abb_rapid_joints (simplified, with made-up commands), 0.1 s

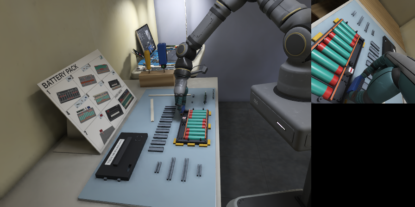R joints 72 47 40 106 12 41 -111, 417 -152 56, 2 -3 -100, 50 87 -1, 17, tips 12 19 104, 12 59 105, 5 38 53. Torso joints 535. Base. Camera 516 637 481, 0 -89 -45, -99 6 -12
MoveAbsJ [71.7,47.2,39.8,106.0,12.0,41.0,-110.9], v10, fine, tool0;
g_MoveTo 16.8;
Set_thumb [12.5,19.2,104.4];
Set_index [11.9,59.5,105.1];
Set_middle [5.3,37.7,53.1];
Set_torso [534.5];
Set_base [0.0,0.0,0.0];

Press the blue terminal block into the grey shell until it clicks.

MoveAbsJ [69.9,51.3,38.6,101.1,5.9,49.3,-117.6], v200, fine, tool0;
g_MoveTo 1.6;
Set_thumb [14.6,43.7,96.4];
Set_index [15.9,34.7,96.9];
Set_middle [5.3,37.2,53.7];
Set_base [0.1,-0.1,0.0];
